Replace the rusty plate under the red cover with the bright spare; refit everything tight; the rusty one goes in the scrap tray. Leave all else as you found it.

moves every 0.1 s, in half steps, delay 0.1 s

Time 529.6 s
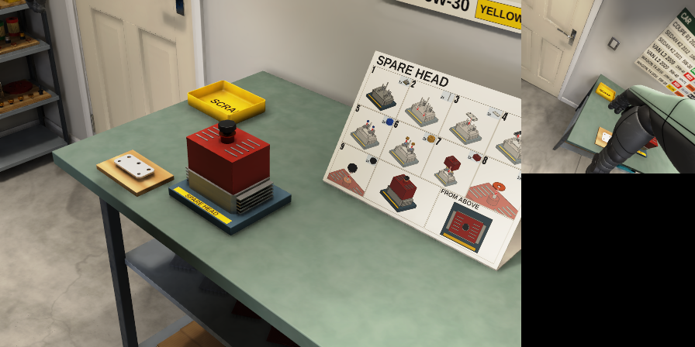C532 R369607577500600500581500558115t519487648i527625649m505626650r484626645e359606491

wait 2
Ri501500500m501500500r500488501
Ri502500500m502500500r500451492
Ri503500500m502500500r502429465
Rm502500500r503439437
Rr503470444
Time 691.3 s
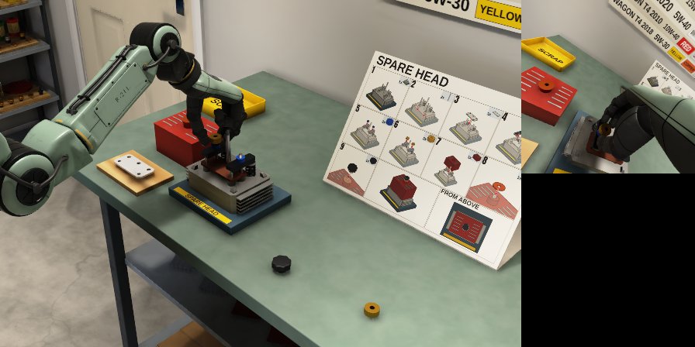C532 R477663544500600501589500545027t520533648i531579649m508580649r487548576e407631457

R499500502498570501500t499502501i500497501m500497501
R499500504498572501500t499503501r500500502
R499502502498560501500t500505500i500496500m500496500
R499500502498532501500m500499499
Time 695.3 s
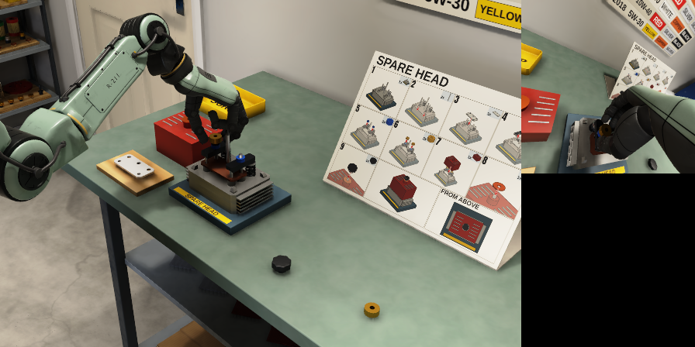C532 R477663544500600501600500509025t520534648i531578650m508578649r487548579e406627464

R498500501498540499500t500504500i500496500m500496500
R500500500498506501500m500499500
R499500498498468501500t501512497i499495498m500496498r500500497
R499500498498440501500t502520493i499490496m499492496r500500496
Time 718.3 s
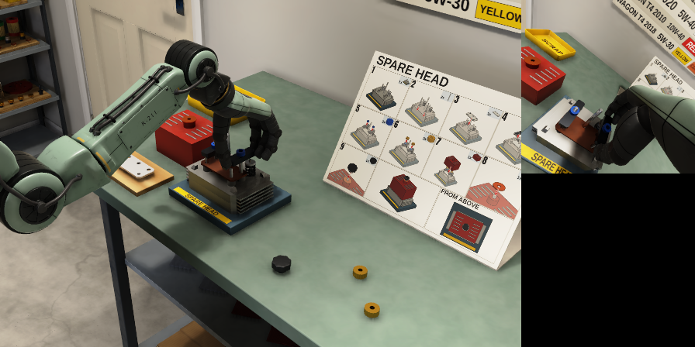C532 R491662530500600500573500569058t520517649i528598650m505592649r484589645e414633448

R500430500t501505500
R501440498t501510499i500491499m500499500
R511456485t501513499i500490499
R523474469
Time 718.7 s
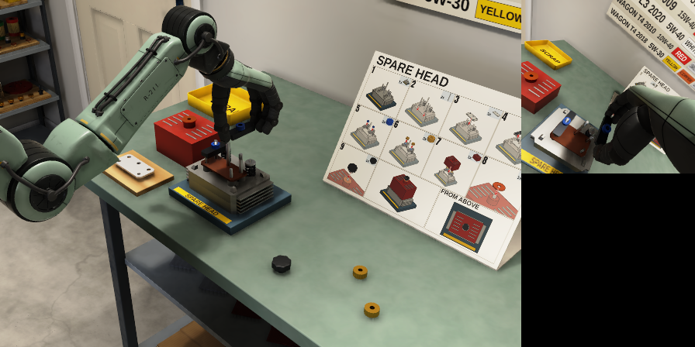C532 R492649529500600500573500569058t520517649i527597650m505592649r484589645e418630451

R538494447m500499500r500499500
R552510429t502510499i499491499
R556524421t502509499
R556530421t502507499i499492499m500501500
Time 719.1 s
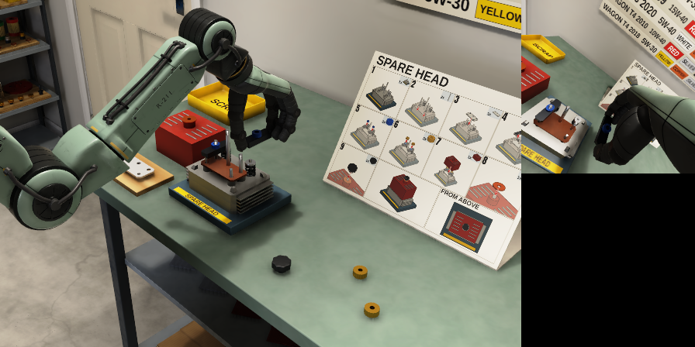C532 R502651515500600500573500569058t520517649i527597650m505591649r484589645e422631444

R554534422t501506499i500493499
R554534422
R556536421t501508499i500492499
R556536423t501512499i500491499m500499500
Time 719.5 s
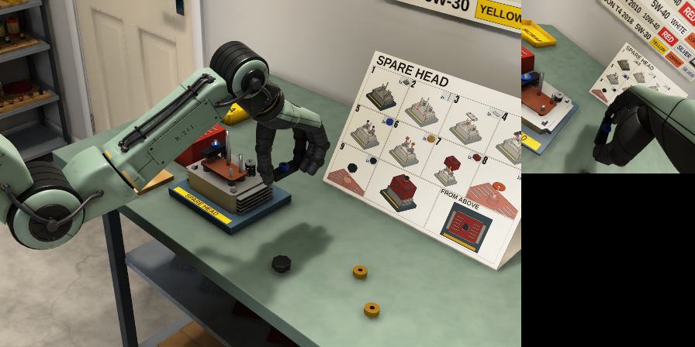C532 R514659497500600500573500569059t520516649i527597650m505592649r484589645e425632436

R554536424t501513499i500490499
R554536424
R554536422t501511499
R554536422t501509499i499491499
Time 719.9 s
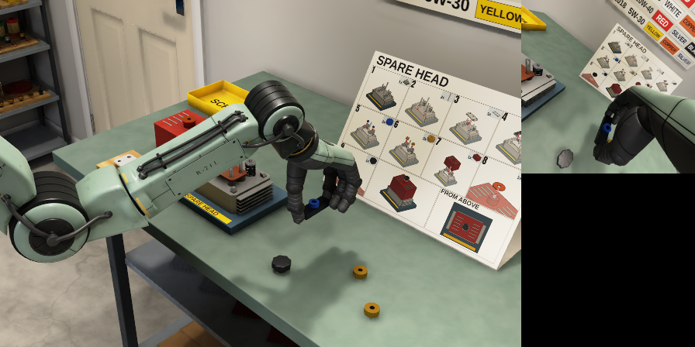C532 R525666482500600500573500569058t520517649i528597650m505591649r484589645e428632430

R554538424t501508499i499492499
R553540424t501507500i499492500m500501500
R553542426i500493500
R550548429
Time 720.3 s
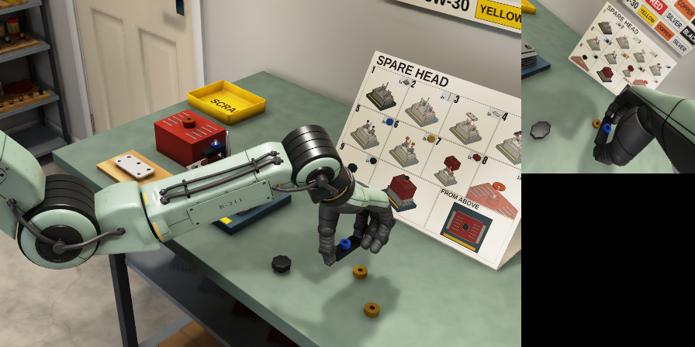C532 R539676463499600500573501569059t520517649i527597650m505592649r484589645e437628422

R543550437t501509499i500492499
R536550449i499491499m500499500
R521544470t501510499
R508534490
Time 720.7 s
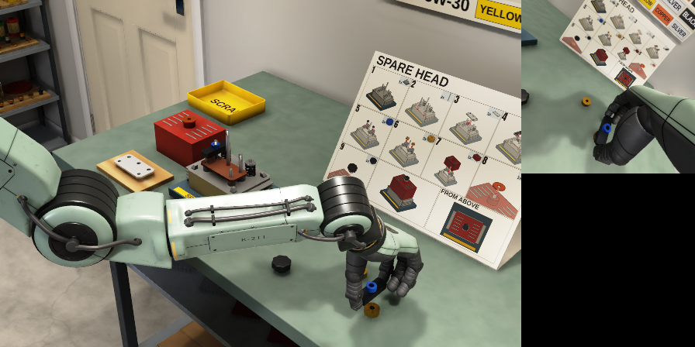C532 R547687451499600500573500569058t520517649i527597650m505592649r484589645e443623417

R500522500t501509499
R501512502t501507500i500494500
Rt500502500i500498500
Rt500499500i500501500
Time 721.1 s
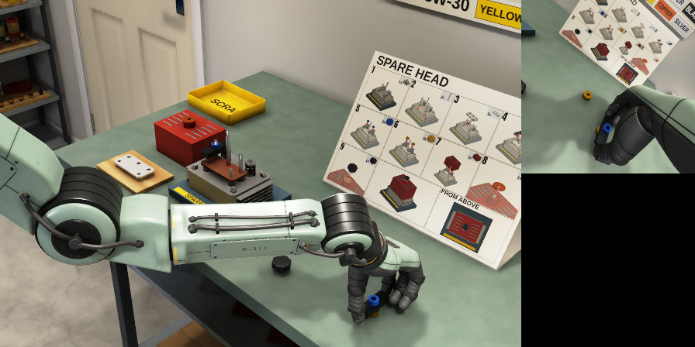C532 R547691451500600500573500569059t520516649i527598650m505591649r484589645e444622417

R498500501m500501500r500501500
Rt500499500i500501500m500502500r500502500
Rt500499500i500501500
Rt500497500i500503500m500504500r500504500
Rt500494500i500506500m500509500r500509500
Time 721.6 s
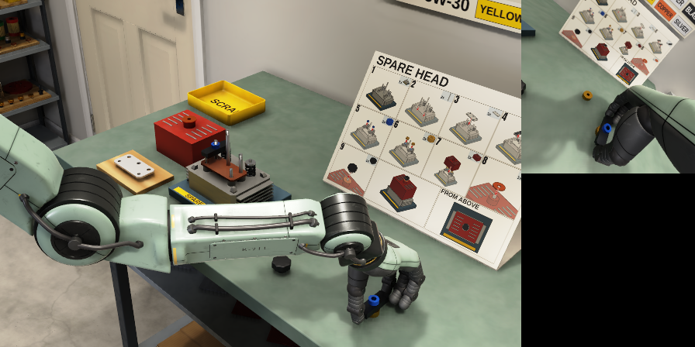C532 R547691451500600500573500569062t520515649i527599650m505593649r484590646e443622417

Rt500493500i500507500m500511500r500513500
Ri500504500r500512500
Ri500501500
R500500500i500499500
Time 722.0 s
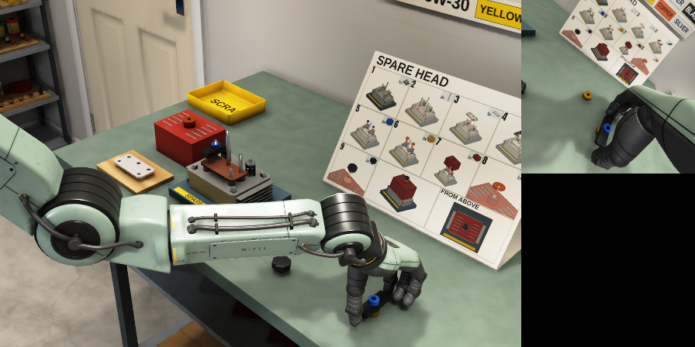C532 R547691451500600500573500569078t520508649i527606650m505604649r484604646e443622417

hold
hold
R500478500
R499454502
R491444513
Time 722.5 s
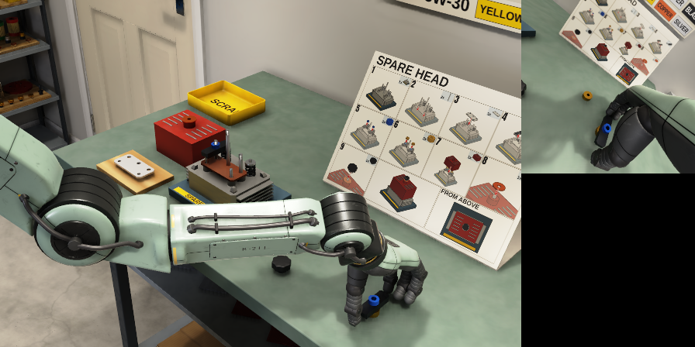C532 R547688451500600500573500569078t520507649i527605650m505605649r484605646e443623417

R478444528
R463448549
R451454565
R443460575
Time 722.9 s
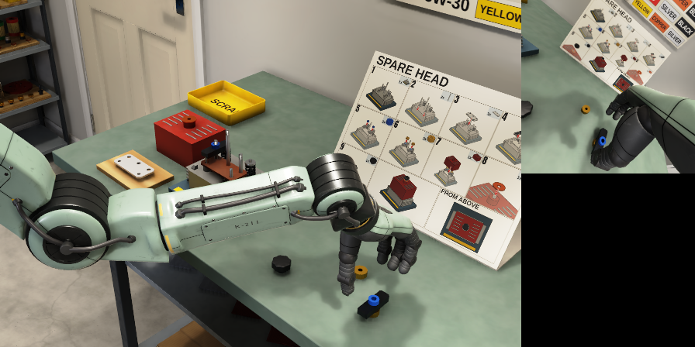C532 R541676459500600500573500569078t520507649i527605650m505605649r484605646e436628421

R442462579
R440466580
R440470580
R440472580
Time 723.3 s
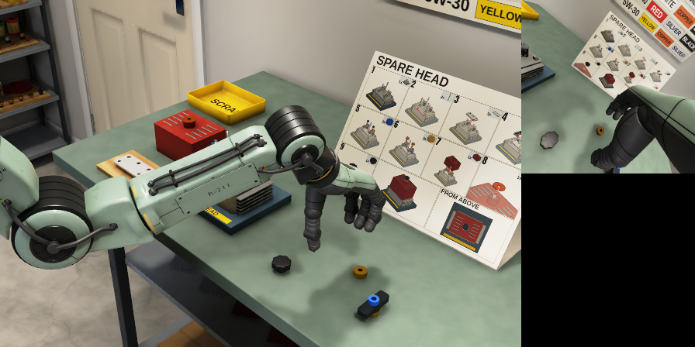C532 R528667477501600500573500568078t520507649i527605650m505605649r484605646e429632428

R442472579
R442472579
R440472580
R440472580
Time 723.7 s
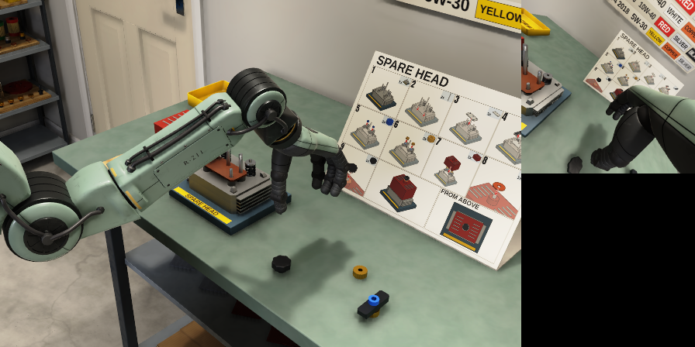C532 R515661495500600500573500568078t520507649i527605650m505605649r484605646e423633435

R442470579
R442470579
R440472580
R440472578
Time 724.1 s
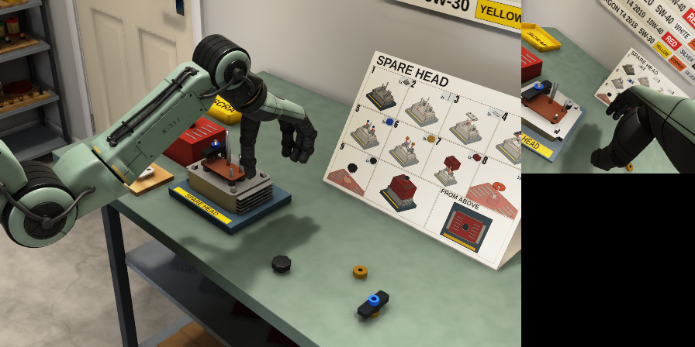C532 R501655512500600500573500568078t520507649i527605650m505605649r484605646e419633443

R440474580
R440476580
R440478580
R442486577
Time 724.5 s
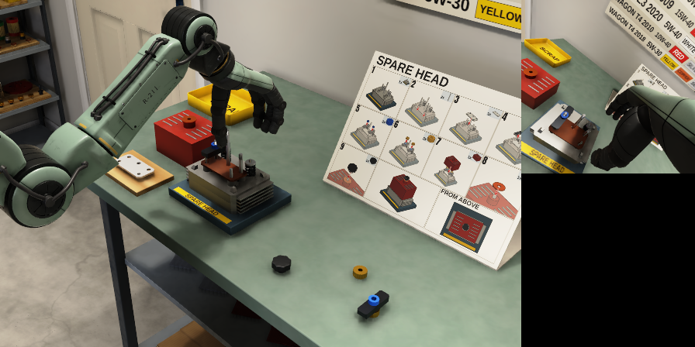C532 R488649530500600500573500568078t520507649i527605650m505605649r484605646e415630453

R446494570
R460508552
R476518533
R489514515
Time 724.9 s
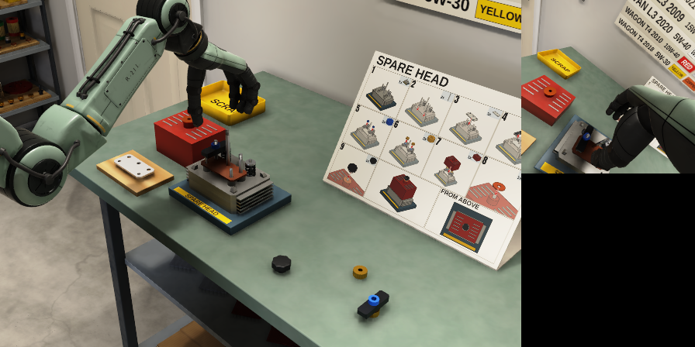C532 R478649544500600499573500569078t520507649i527605650m505605649r484605646e412629458

hold
hold
hold
R503518497
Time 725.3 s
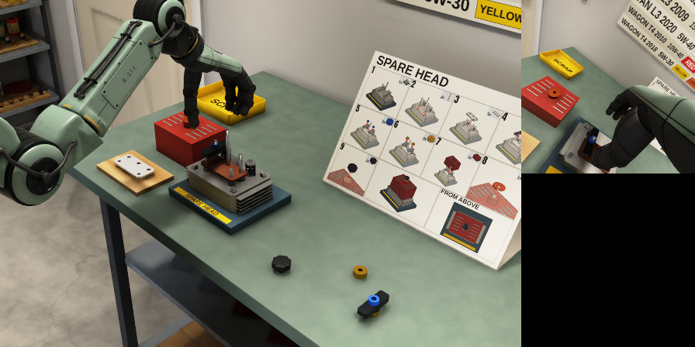C532 R477650545500600500573500569078t520507649i527605650m505605649r484605646e412629458

R507540494
R504558493
R503564497t500502500i500499500m500498501r500498500
R502556499t500505500i500496500m500495501r500495500
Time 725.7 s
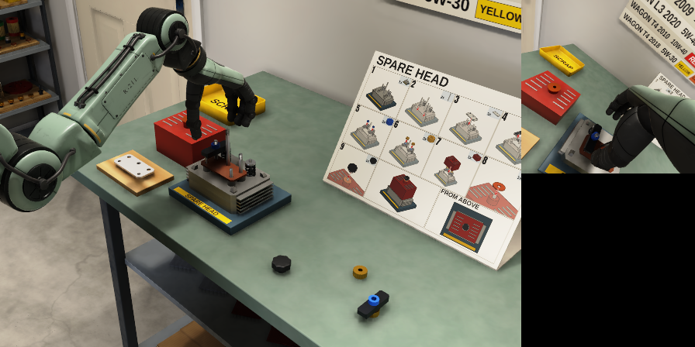C532 R478660544500600499573500569078t520507649i527605650m505605649r484605646e410631455

R499544498t500508500i500492500m500492500r500492500
R499530498t500509500i500490500m500495500r500495500
R500518500t500504500i500496500m500495500r500495500
R500508500t500498500m500496500r500496500
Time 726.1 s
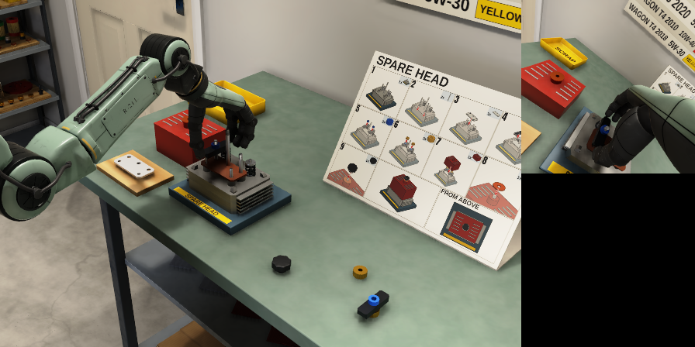C532 R478669544500600500573500569063t520515649i527597650m505598650r484598646e409633454

Rt500505500i500497500m500498500r500495500
Rt500513499i500492499m500498499r500496500
Rt501520498i500489499m500497499
Rt501517498
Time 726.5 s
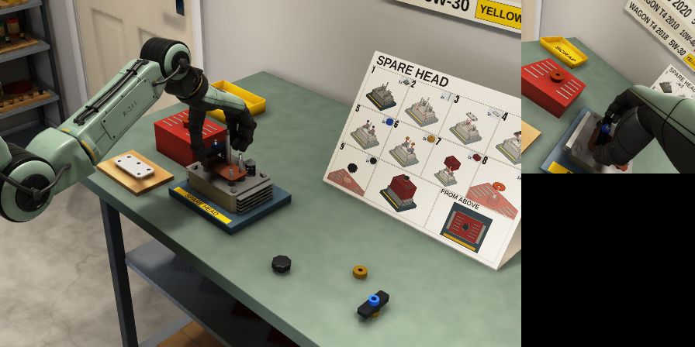C532 R478669544500600500573500569060t519516649i527597650m505594650r484593646e409633453

Rt502519497i500486498m500495499r500497500
Rr500496500
Rt502516498i499487499m500497500
R501496502t502511499i499490499m500500501
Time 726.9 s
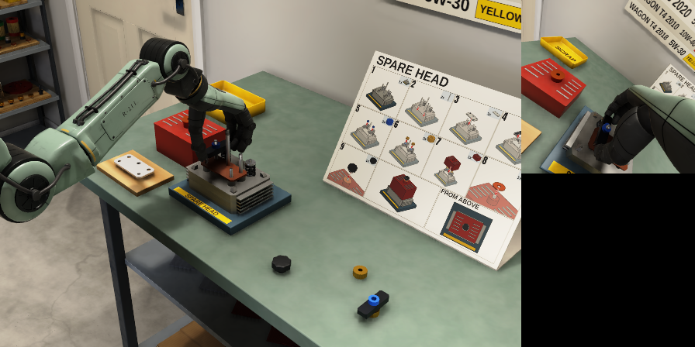C532 R478669544500600500573500569056t519518649i528597650m505589648r484590646e409633453

R501484502t502508500i499491500m500502501
R502466499t502506500i499492500m500503501
R502442499t502505500i500494500
R500428500t501504499m500502500
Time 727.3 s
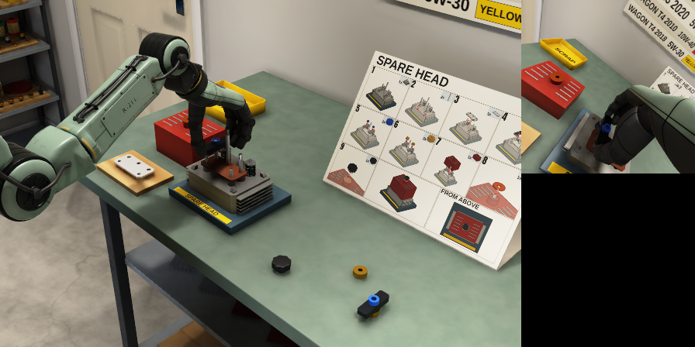C532 R478664544500600500573500569058t520517649i527597650m505591650r484589646e410632455

R500428500t501503500i500495500
R501440498t500505500
R513456486t501509499i499493499m500499500
R528468472t501513499i499491499m500498500
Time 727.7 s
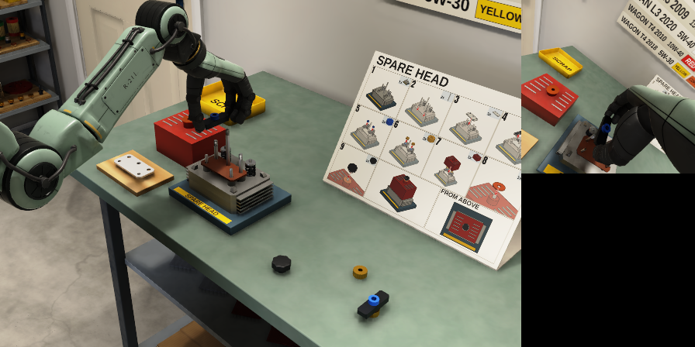C532 R478650543500600500573500569060t520516649i527597651m505592650r484589646e413629457

R549488450t501514498i500490498
R565502433i500489499m500498500
R572514427t501510499i500491499m500499500
R574518427t501506500i499492500m500501500
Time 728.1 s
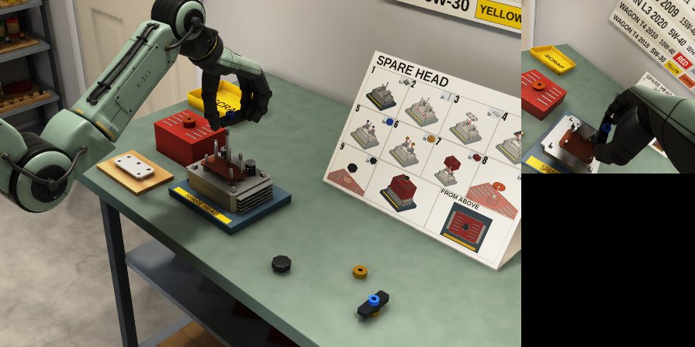C532 R490648531500600500573500569057t520518649i527598650m505590650r484589646e418629451

R571524425t501504500
R570524428t501503500i500493500m500502500
R570526428i500494499
R570526428t501506499i500493499
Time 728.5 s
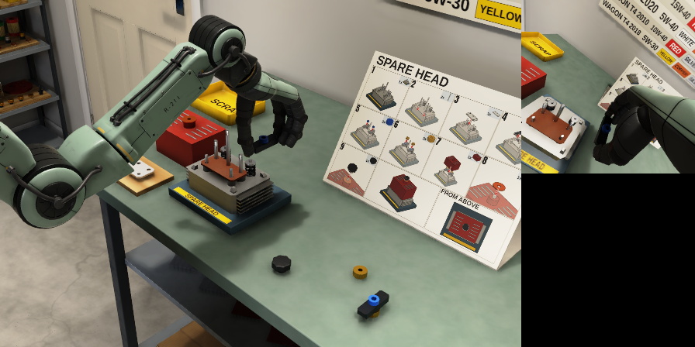C532 R506653515500600500573500569059t520516649i527597650m505592650r484589646e424630444

R570526428t501509499i500492499m500499500
R570526428t501512499i500492499
R570530428t501513499i500491499m500498500
R569534430t501512499
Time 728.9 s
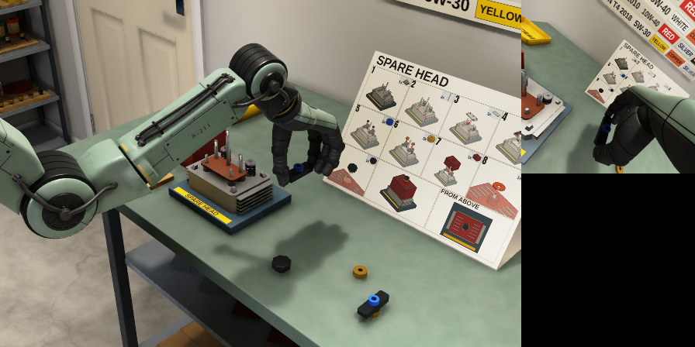C532 R522660499499600500573501569058t520516649i528596650m505591650r484589646e431628437

R567538433t501509500i499492500
R563546434t501507500i499493500m500501500
R560554439t501505500
R554564445t501504499i500494499m500502500
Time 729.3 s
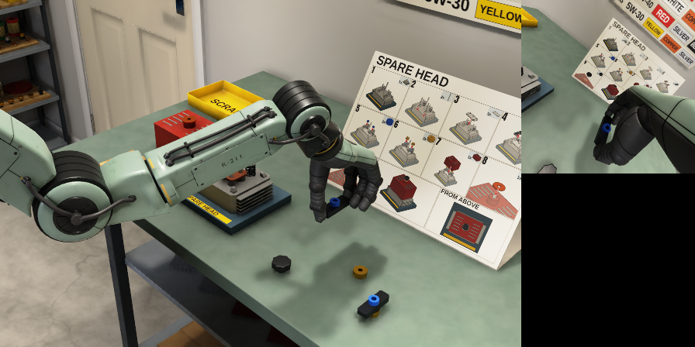C532 R537670484499600500573501569058t520517649i527597650m505590650r484589646e439624431

R541572458t501503499
R526576473t501505499
R513562486t501509500i500493500m500499500
R503544497t501514499i499491499
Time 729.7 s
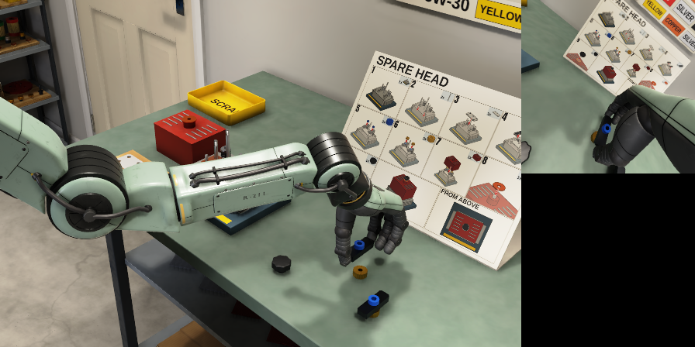C532 R545686475499600500573501569060t520515648i527596650m505592650r484589646e444620428

R499526502t501515499i499490499m500498500
R499514502t501510499i500492499
Rt501503500i500497500m500501500
Rt500499500i501500500
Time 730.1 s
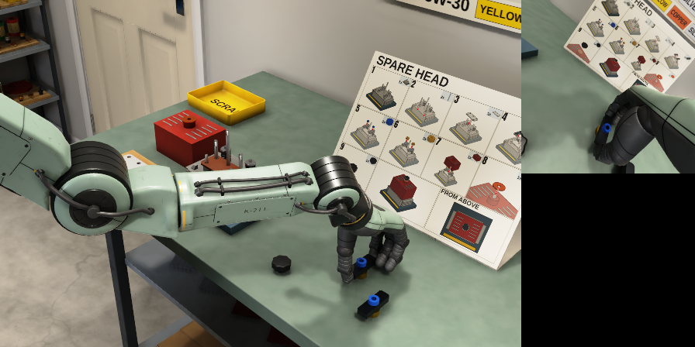C532 R545691475500600500573500569057t520517649i527597650m505590650r484589646e445619429

Rt500498500m500502500r500501500
Rt500498500i500501500m500502500r500502500
Rt500498500m500502500
Rt500496500i500503500m500504500r500504500
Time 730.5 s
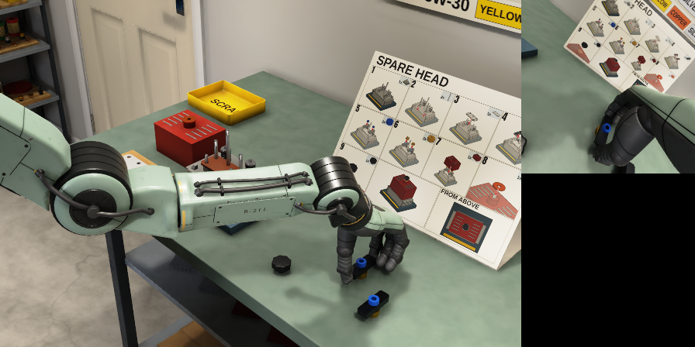C532 R545691475500600500573500569062t520515649i528599650m505593650r484590646e445619429

Rt500494500i500506500m500509500r500509500
Rt500493500i500507500m500511500r500513500
Rr500512500
Rt500498500i500501500
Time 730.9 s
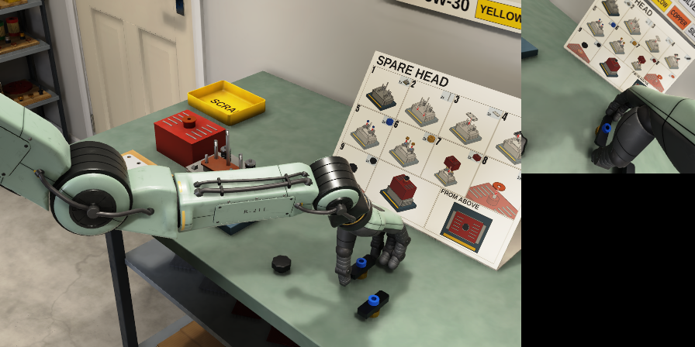C532 R545691475500600500573500569078t519508649i528606650m505604650r484603646e445619429

Ri500499500
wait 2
Rt500499500i500501500
Rt500495501i501506501m501504501r500492499
Rt500488501i502512501m501510501r500467488
Rt500483499i503517499m502517500r502446460
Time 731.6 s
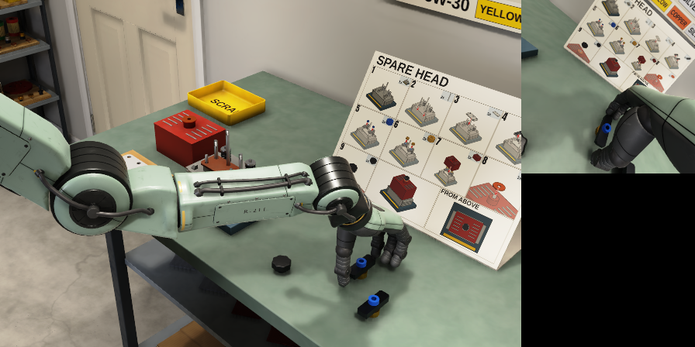C532 R545691475500600500573500569084t519504649i528609651m505607650r484601645e445619429

Rt500485498i502510499m502517499r503454441
Ri501508498r503477448
hold
Rr500500491
